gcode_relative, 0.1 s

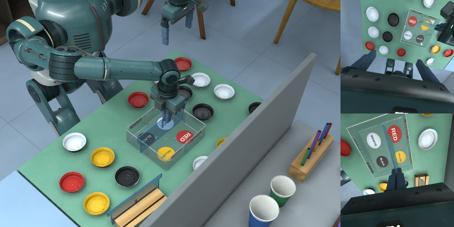R 512 -54 964, 1 -1 -100, 100 -5 1, 2. L 397 127 1156, 0 0 -100, 0 -100 0, 110. Base. Camera 1116 -802 2072, -41 52 -75, 76 65 3

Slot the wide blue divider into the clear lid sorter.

T1 G91 G1 X-8.2 Y16.7 Z-1.0 A0.0 B0.0 C0.4 S0.3
